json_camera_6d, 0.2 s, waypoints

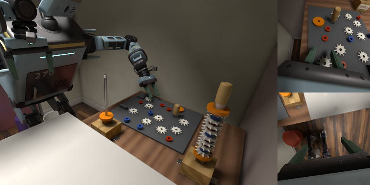R -387 -75 561, -7 90 43, -56 32 -76, 110. L 92 15 908, 40 90 -17, -76 23 -61, 46. Base. Camera 1208, 7 -90 -43
{"right": {"position": [-0.387, -0.075, 0.561], "rotation": [0.825, 0.296, -0.481, -0.560, 0.320, -0.764], "gripper": 0.110}, "left": {"position": [0.092, 0.015, 0.908], "rotation": [0.511, -0.374, -0.774, -0.759, 0.228, -0.611], "gripper": 0.046}, "base": [0.000, 0.000, 0.000]}

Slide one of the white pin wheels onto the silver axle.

{"right": {"position": [-0.387, -0.075, 0.561], "rotation": [0.825, 0.296, -0.481, -0.560, 0.320, -0.764], "gripper": 0.110}, "left": {"position": [0.081, 0.012, 0.912], "rotation": [0.594, -0.404, -0.696, -0.640, 0.286, -0.713], "gripper": 0.046}, "base": [0.000, 0.000, 0.000]}
